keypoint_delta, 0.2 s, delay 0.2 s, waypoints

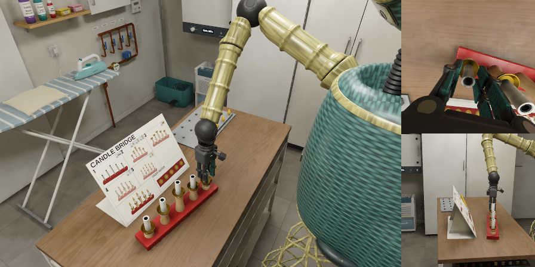R 15 834 830, 0 100 0, -69 1 -72, 32. Base. Camera 947, -1 60 80, 100 1 0

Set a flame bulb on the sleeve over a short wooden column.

R500498499497500498503501504 B500500500
